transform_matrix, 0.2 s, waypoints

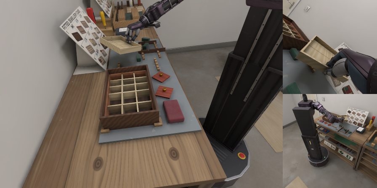R 304 -516 989, 49 -6 -87, 87 -7 49, 2, tips 11 30 106, 20 43 106, 5 46 105, -9 35 50, -18 34 45. Base. Camera 703 183 1319, -39 -62 -68, -81 59 -7
matrix: 0.089 0.868 0.489 0.304 0.996 -0.069 -0.060 -0.516 -0.018 0.492 -0.870 0.989; gripper: 0.002; thumb: 0.011 0.030 0.106; index: 0.020 0.043 0.106; middle: 0.005 0.046 0.105; ring: -0.009 0.035 0.050; little: -0.018 0.034 0.045
base: 0.000 0.000 0.000

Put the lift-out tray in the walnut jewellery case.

matrix: -0.137 0.855 0.500 0.342 0.990 0.131 0.048 -0.463 -0.024 0.502 -0.865 0.989; gripper: 0.000; thumb: 0.015 0.041 0.102; index: 0.020 0.042 0.105; middle: 0.004 0.042 0.103
